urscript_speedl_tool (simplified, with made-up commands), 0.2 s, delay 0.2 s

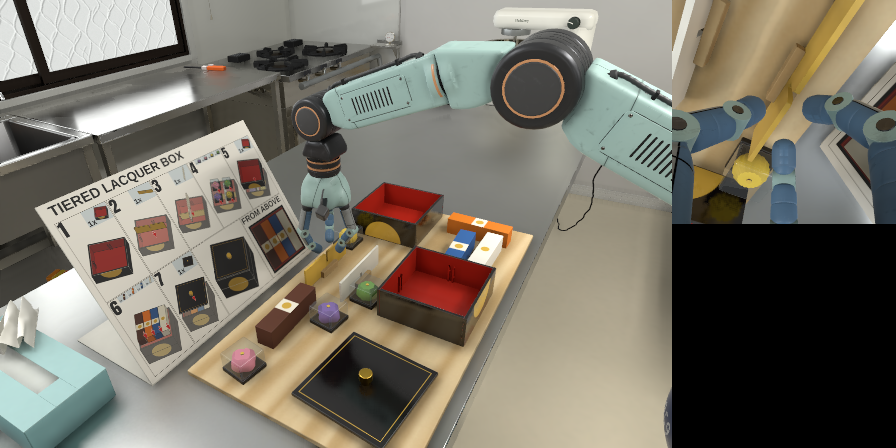R -35 489 779, 0 100 1, -85 0 53, 30, tips 0 -23 147, 20 11 147, -20 12 147. Base. Camera 553, -2 50 87, 100 4 0

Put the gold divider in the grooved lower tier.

speedl(in_tool([-0.001, 0.001, 0.009, 0.00, 0.00, 0.00]), a=5)
rq_move(202)
set_thumb([0.000, 0.000, 0.000])
set_index([0.000, 0.000, 0.000])
set_middle([0.000, 0.000, 0.000])
set_base([0.000, 0.000, 0.00])
